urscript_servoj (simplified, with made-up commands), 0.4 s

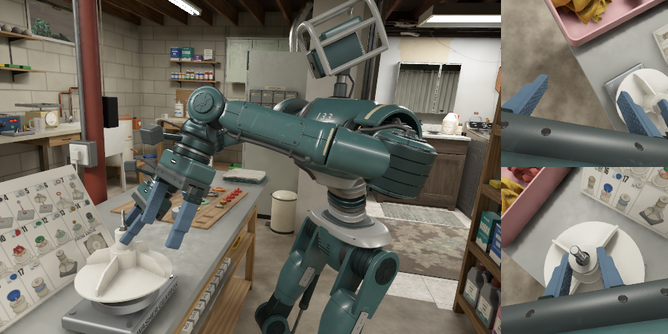R joints 79 3 -85 68 -137 68 62, 634 60 183, 64 10 -77, 17 -99 0, 35. L joints 91 49 -79 91 -109 88 54, 585 284 289, 41 10 -91, 22 -98 -1, 99. Torso joints 432. Base. Camera 653 781 507, -40 -89 -22, -92 40 5
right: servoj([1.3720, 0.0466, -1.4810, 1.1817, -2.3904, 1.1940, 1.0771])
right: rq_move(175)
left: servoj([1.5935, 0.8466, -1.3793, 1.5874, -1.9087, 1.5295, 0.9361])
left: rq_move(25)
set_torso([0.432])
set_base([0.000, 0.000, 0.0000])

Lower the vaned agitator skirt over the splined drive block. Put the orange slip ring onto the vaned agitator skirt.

right: servoj([1.3517, 0.0410, -1.4922, 1.1653, -2.4083, 1.1683, 1.0831])
right: rq_move(255)
left: servoj([1.5932, 0.8474, -1.3793, 1.5877, -1.9087, 1.5289, 0.9357])
set_base([0.000, 0.000, -0.0004])
